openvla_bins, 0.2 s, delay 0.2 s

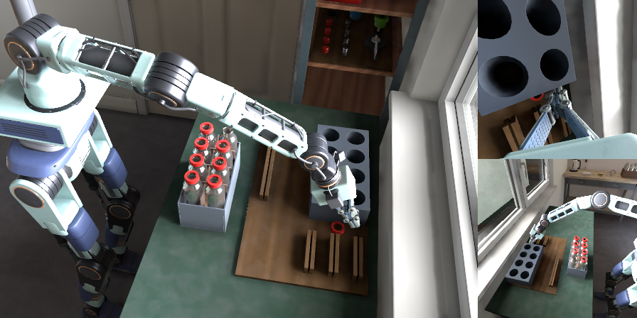R 298 159 1252, 47 62 62, 88 -25 -41, 0. Base. Camera 1101, 1 -66 -75

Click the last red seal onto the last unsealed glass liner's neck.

126 133 134 128 128 128 0 128 128 128
